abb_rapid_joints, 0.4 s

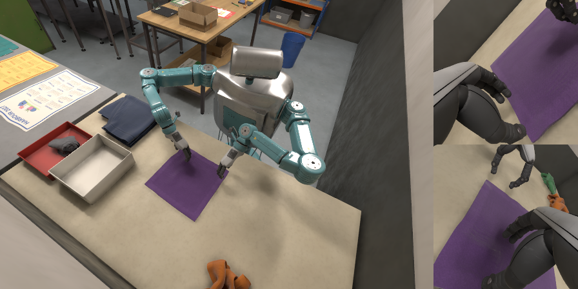R joints 102 53 -86 113 101 -56 -20, 495 -128 857, 0 1 -100, 22 98 1, 70, tips 15 4 125, 21 89 126, 4 89 125. L joints 107 36 -94 141 46 -95 100, 455 95 853, 9 -1 -100, -99 7 -9, 49, tips 15 -15 124, 22 -79 125, 4 -79 125. Torso joints 156. Base. Camera 923 282 1684, -55 -29 -79, -54 84 7
T_ROB_R: MoveAbsJ [102.5,52.6,-85.7,113.1,100.9,-56.4,-20.4], vmax, fine, tool0;
T_ROB_R: g_MoveTo 69.9;
T_ROB_R: Set_thumb [14.9,4.5,124.5];
T_ROB_R: Set_index [20.9,89.2,125.9];
T_ROB_R: Set_middle [4.4,89.5,125.0];
T_ROB_L: MoveAbsJ [107.2,36.1,-94.4,141.1,46.3,-94.8,100.1], vmax, fine, tool0;
T_ROB_L: g_MoveTo 49.0;
T_ROB_L: Set_thumb [15.3,-14.9,124.3];
T_ROB_L: Set_index [21.6,-78.6,125.2];
T_ROB_L: Set_middle [4.4,-79.1,125.5];
Set_torso [155.7];
Set_base [0.0,0.0,0.0];

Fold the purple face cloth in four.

T_ROB_R: MoveAbsJ [106.1,54.4,-89.1,116.7,90.2,-53.2,0.3], vmax, fine, tool0;
T_ROB_R: g_MoveTo 74.9;
T_ROB_R: Set_thumb [14.9,1.5,124.5];
T_ROB_R: Set_index [20.9,91.0,124.8];
T_ROB_R: Set_middle [3.3,91.1,125.5];
T_ROB_L: MoveAbsJ [108.0,36.1,-92.9,137.8,49.0,-93.4,97.5], vmax, fine, tool0;
T_ROB_L: g_MoveTo 37.2;
T_ROB_L: Set_thumb [15.4,-23.7,123.8];
T_ROB_L: Set_index [21.1,-72.7,125.2];
T_ROB_L: Set_middle [4.5,-74.9,125.4];
Set_torso [154.8];
Set_base [0.0,0.1,0.0];
